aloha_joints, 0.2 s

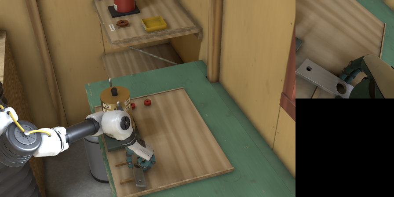R joints -21 54 92 35 -57 54, 302 -549 834, -20 19 -96, 70 -66 -27, 31, tips 15 25 124, 23 71 125, 6 71 125, -10 40 62, -21 39 56. Torso joints 452. Base. Camera -370 -1209 1820, 60 53 -60, 62 -79 -7
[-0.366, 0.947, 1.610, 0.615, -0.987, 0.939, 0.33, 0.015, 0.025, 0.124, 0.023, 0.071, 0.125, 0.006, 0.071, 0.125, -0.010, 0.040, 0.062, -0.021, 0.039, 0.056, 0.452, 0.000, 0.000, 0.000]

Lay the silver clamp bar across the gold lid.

[-0.439, 1.053, 1.678, 0.666, -0.958, 1.022, 0.17, 0.016, 0.039, 0.120, 0.023, 0.062, 0.124, 0.006, 0.062, 0.123, -0.010, 0.040, 0.059, -0.020, 0.039, 0.055, 0.452, 0.000, 0.000, 0.000]
